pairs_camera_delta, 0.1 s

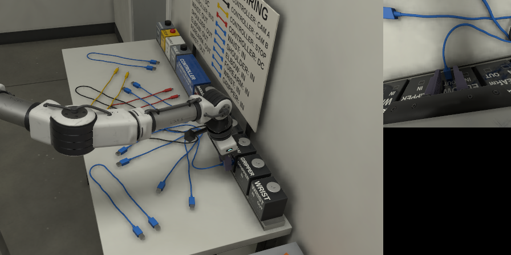R 98 101 1211, 16 71 68, -33 -61 72, 30. Base. Camera 1696, 6 -77 -64

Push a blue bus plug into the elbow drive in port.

position x=-7 y=-13 z=-14 rotation rx=+0.0 ry=+0.4 rz=+0.3 | base forward=+0 left=+0 turn_left=+0.0
